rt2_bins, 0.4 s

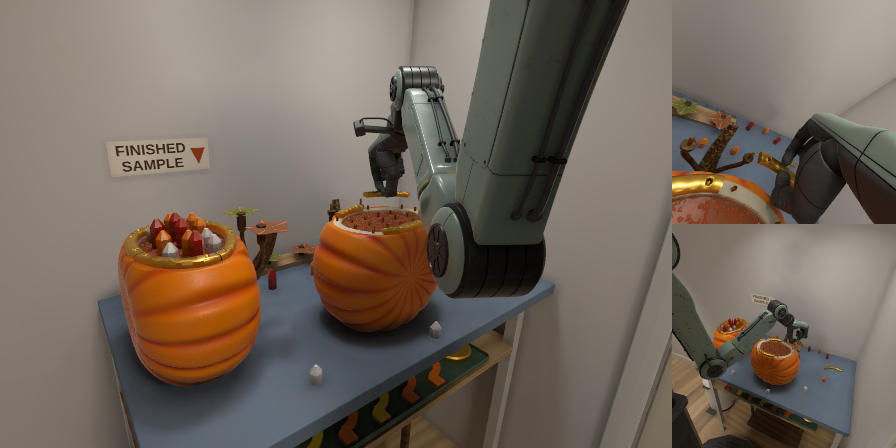R 466 -334 215, 1 -14 -99, 80 -59 9, 3, tips 23 39 128, 24 69 131, 8 54 76, -14 51 68. Base. Camera -7 336 414, 64 -70 -31, -73 -68 2

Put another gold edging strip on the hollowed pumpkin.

0 110 158 129 128 128 128 255 128 128 128 128 128 128 128 128 128 128 128 128 128 128 128
